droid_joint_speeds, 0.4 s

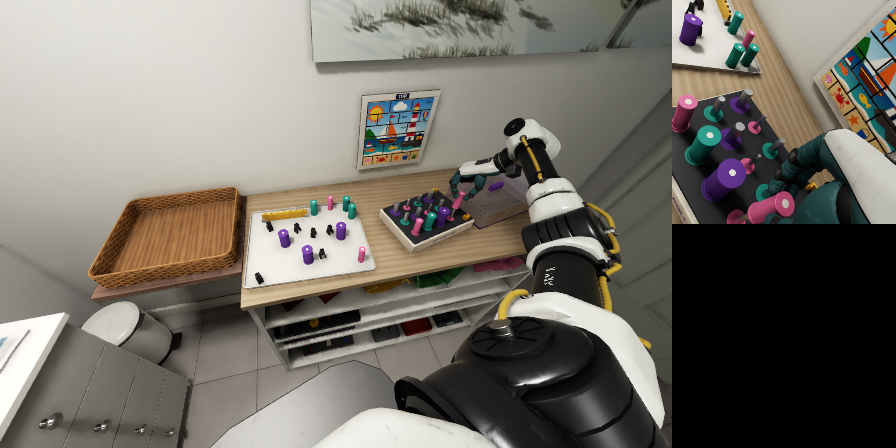R joints 31 69 52 87 -82 -58, 393 -683 154, 0 0 -100, 92 39 0, 14, tips 14 30 124, 24 59 125, 6 61 125, -10 43 55, -22 42 51. Torso joints 398. Base. Head -29 46. Camera 67 -46 640, 60 -33 -73, -48 -88 0

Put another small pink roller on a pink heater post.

[-0.15, 0.05, 0.12, 0.07, 0.07, 0.07, 1.00, 0.000, 0.000, 0.000, 0.000, 0.000, 0.000, 0.000, 0.000, 0.000, 0.000, 0.000, 0.000, 0.000, 0.000, 0.000, 0.000, 0.000, 0.000, 0.000, 0.00, 0.00]
